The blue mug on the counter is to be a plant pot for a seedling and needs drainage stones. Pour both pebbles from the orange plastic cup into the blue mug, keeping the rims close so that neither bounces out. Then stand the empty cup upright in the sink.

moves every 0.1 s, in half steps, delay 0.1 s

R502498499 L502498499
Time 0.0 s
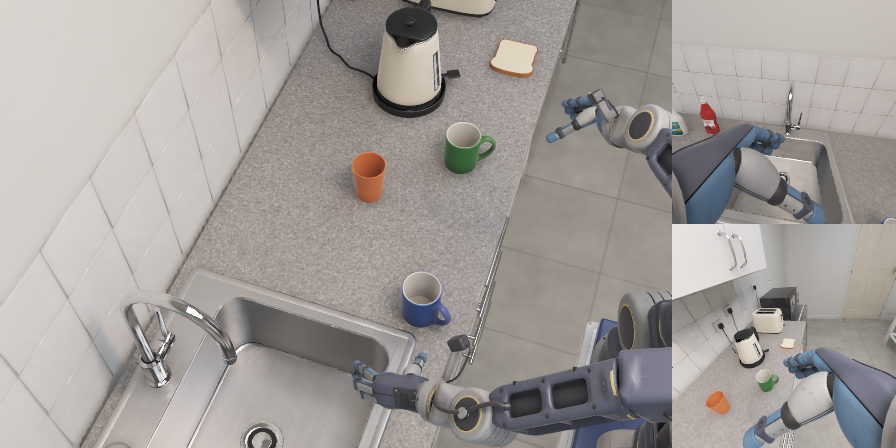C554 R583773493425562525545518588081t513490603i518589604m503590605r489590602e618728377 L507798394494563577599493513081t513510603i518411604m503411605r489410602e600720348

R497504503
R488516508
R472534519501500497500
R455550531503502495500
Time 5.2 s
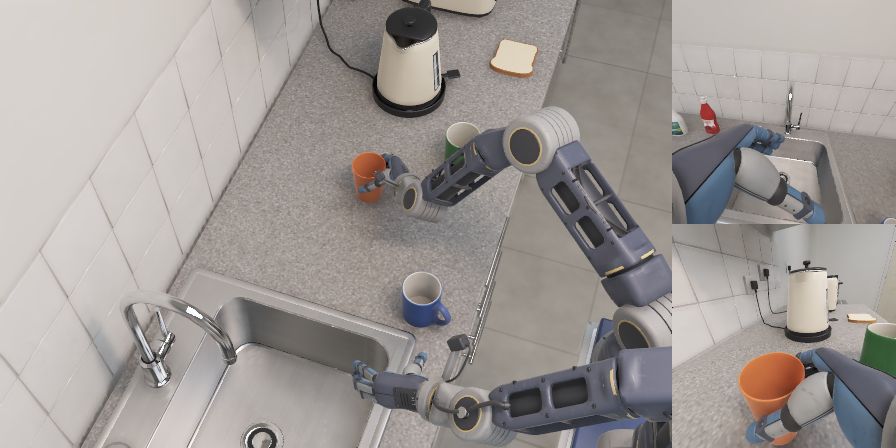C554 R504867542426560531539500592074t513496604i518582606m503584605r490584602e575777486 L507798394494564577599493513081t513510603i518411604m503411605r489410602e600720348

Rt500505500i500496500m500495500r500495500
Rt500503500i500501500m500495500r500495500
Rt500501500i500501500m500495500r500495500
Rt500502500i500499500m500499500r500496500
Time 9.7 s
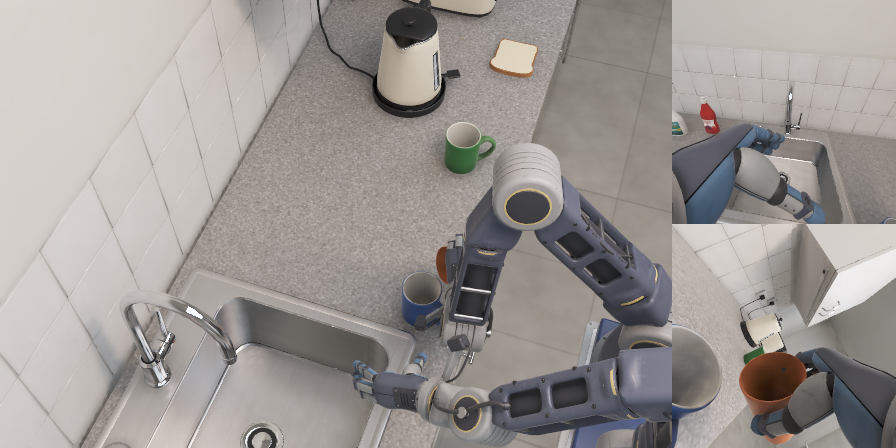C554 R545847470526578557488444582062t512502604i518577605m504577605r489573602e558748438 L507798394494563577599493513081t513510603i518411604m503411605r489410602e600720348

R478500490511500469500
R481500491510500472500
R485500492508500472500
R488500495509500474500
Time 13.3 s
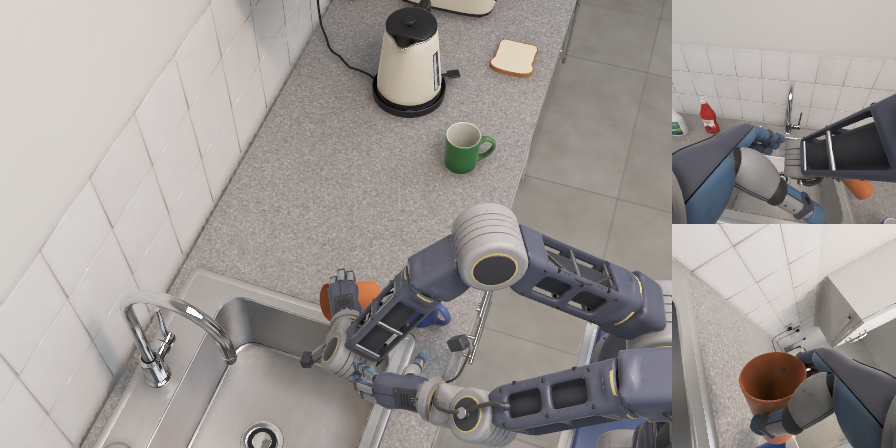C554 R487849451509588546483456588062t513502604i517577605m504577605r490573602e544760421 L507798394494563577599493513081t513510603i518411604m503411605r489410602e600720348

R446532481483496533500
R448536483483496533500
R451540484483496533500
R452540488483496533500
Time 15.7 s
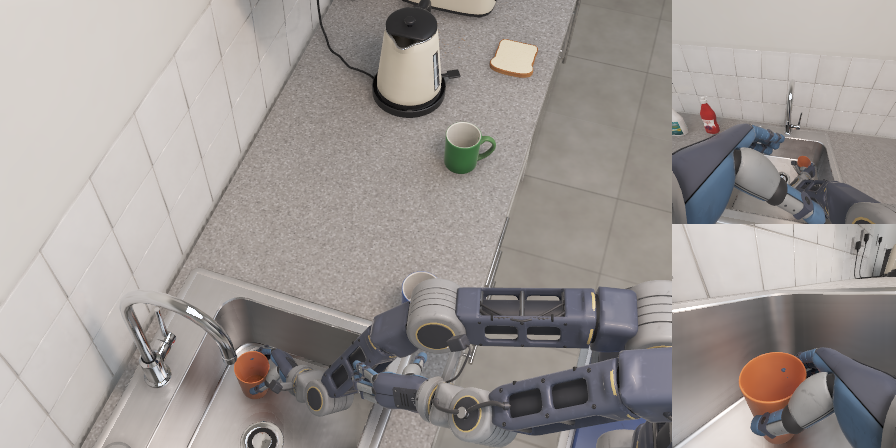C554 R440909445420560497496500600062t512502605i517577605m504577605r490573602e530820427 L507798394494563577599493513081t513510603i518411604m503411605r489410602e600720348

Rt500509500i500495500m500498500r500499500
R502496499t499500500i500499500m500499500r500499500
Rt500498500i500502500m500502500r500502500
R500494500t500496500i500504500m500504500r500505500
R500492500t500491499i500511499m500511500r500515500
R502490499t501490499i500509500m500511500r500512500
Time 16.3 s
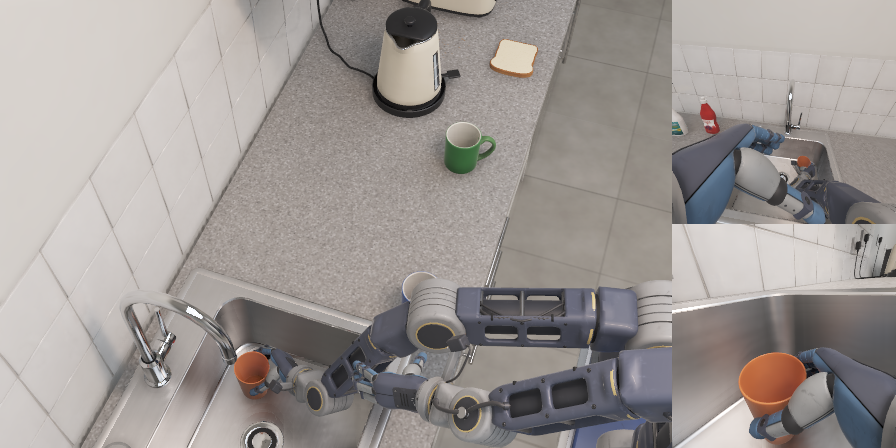C554 R439909444420560497496500600067t512499604i518579605m504579605r490575602e530820427 L507798394494563577599493513081t513510603i518411604m503411605r489410602e600720348

R506484500r500509500
R511474501i500502500r500505500
R520458502
R524440503
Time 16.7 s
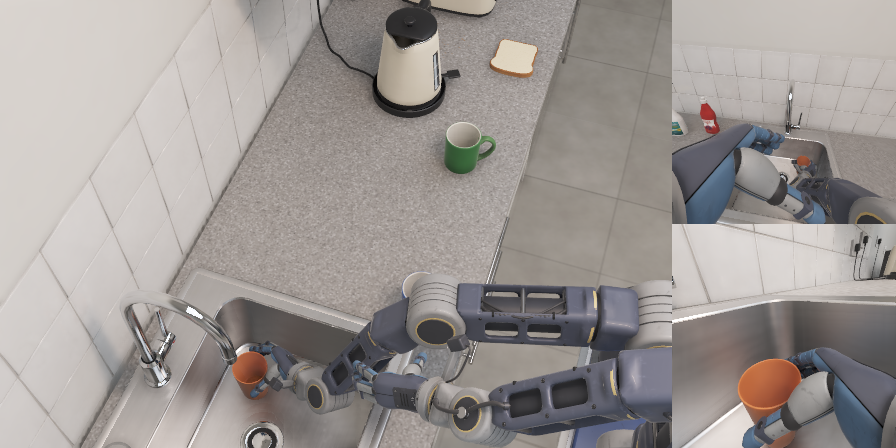C554 R440906444420560497496500600081t513489603i518589604m503589605r490589603e529816427 L507798394494563577599493513081t513510603i518411604m503411605r489410602e600720348

R522424504
R518412503
R510404505
R504400507
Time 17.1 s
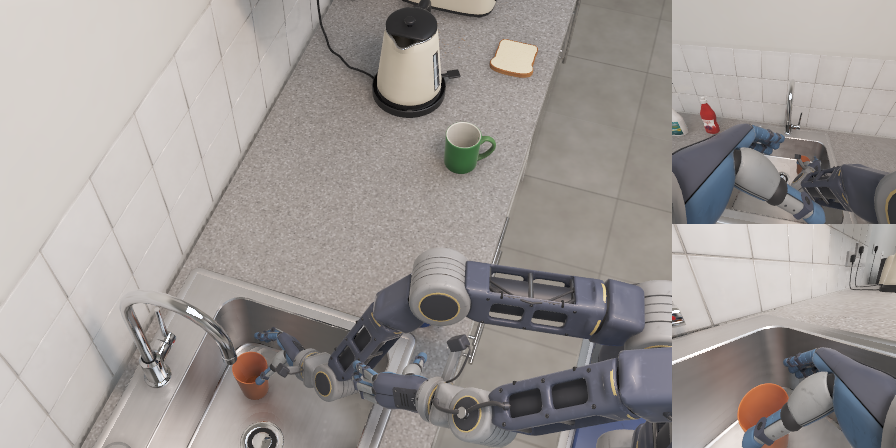C554 R445890445420560496496500600081t513489603i518589604m503589605r490590603e531798430 L507798394494563577599493513081t513510603i518411604m503411605r489410602e600720348

R502400508
R502400506
R504408505
R504422505
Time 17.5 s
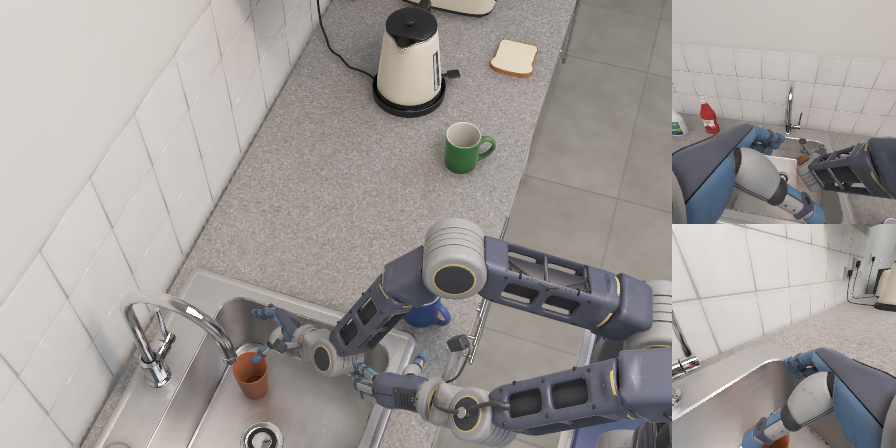C554 R445869447420560497496500600081t513489603i518589604m503589605r490590603e535780431 L507798394494563577599493513081t513510603i518411604m503411605r489410602e600720348

R501446504
R501466504
R503482501
hold
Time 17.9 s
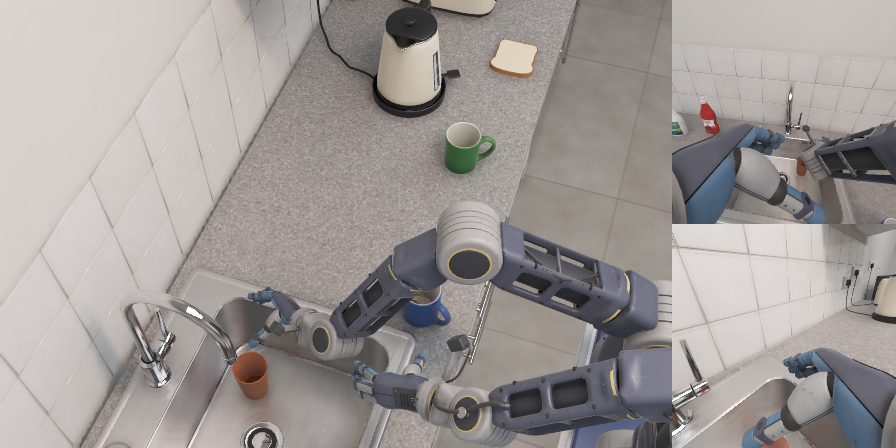C554 R445856448420560497496500600081t513489603i518589604m503589605r490590603e539771430 L507798394494563577599493513081t513510603i518411604m503411605r489410602e600720348

hold
hold
hold
hold
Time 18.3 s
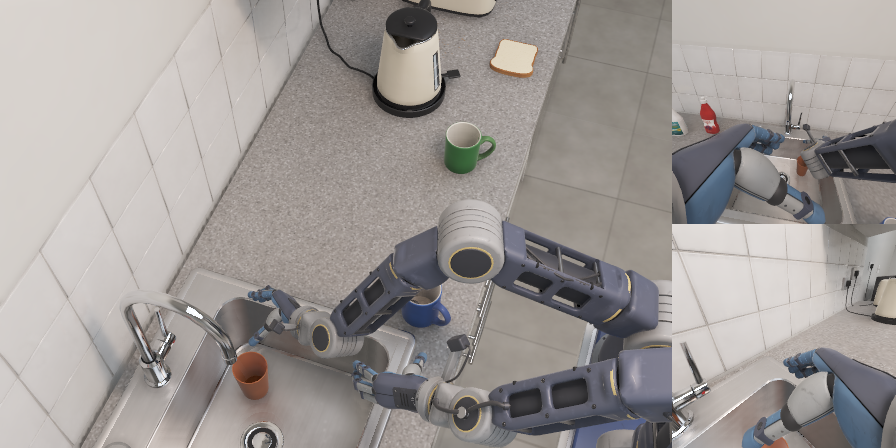C554 R445856448420560497496500600081t513489603i518589604m503589605r490590603e540770430 L507798394494563577599493513081t513510603i518411604m503411605r489410602e600720348

hold
hold
hold
hold
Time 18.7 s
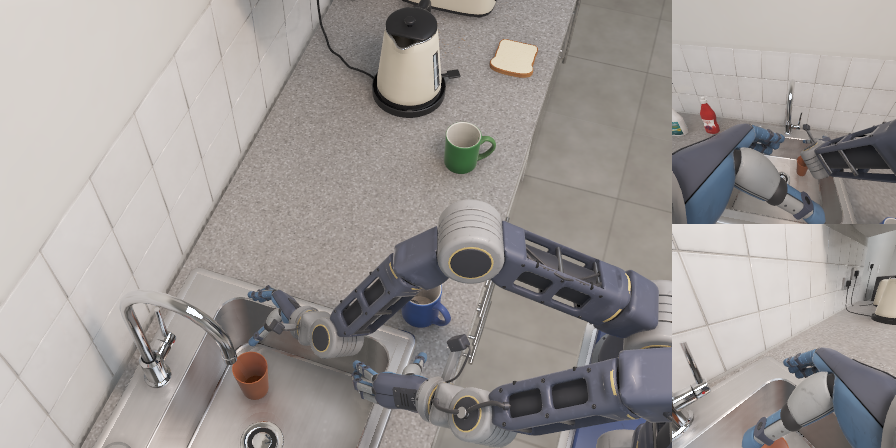C554 R445856448420560497496500600081t513489603i518589604m503589605r490590603e540770430 L507798394494563577599493513081t513510603i518411604m503411605r489410602e600720348

done
